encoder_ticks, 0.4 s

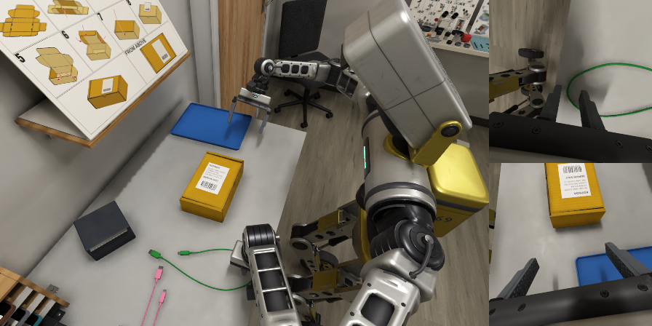R joints 60 64 -54 101 -75 74 -63, 461 -229 135, 14 57 -81, 98 1 18, 110. L joints 101 66 -118 133 -100 73 -28, 312 242 40, 0 0 -100, 100 -9 0, 30. Torso joints 383. Base. Camera 301 491 770, 14 -64 -75, -96 -26 5
2733,2777,1430,3199,1190,2895,1332,110,3196,2803,700,3560,914,2884,1728,30,383,0,0,2048

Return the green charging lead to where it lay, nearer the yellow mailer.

2733,2777,1430,3200,1189,2895,1332,110,3273,2893,752,3536,1013,2977,1600,30,383,0,0,2048
